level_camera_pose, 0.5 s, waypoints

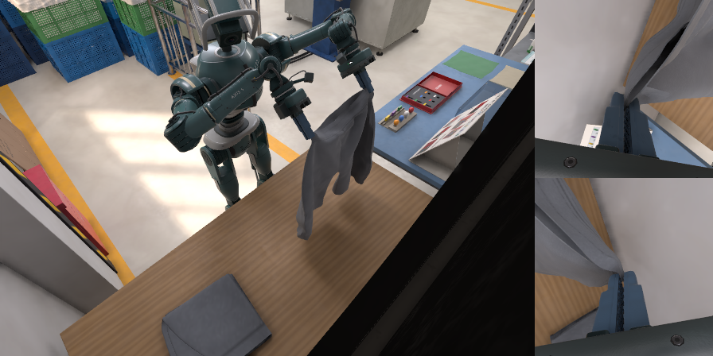R 89 586 654, 50 72 -49, 43 -69 -58, 3. L 311 609 892, 47 71 -52, -56 70 44, 3. Base. Camera 1945, -4 76 65, 100 5 0
R522647413550572451543431442003 L578652473547571448444570544003 B500500500

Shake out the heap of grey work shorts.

R522651414550571450551430451001 L578649475552570451450571549005
